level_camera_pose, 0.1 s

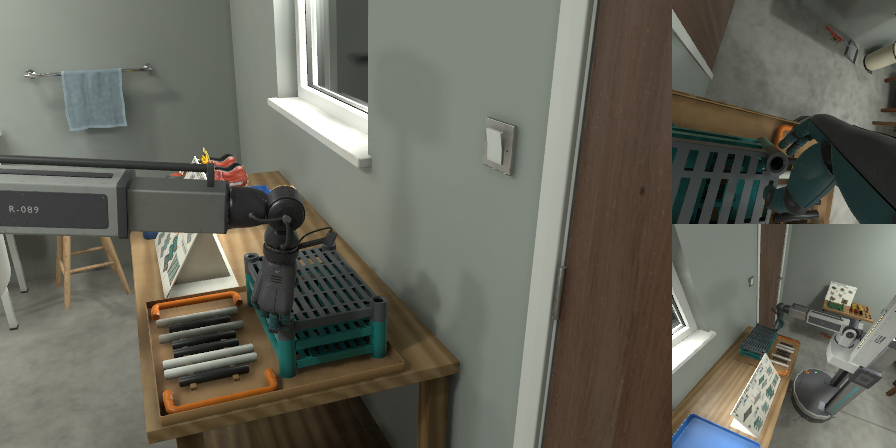R -109 588 1062, -4 78 62, -18 61 -77, 53, tips 15 13 122, 24 82 123, 6 81 123, -9 32 78, -18 32 71. Base. Camera 738, -1 36 93, 100 2 0
R473647515496578562482561423053t500500500i500500500m500500500r500500500l500500500 B500500500

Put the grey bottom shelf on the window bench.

R473652516496578562482561423053
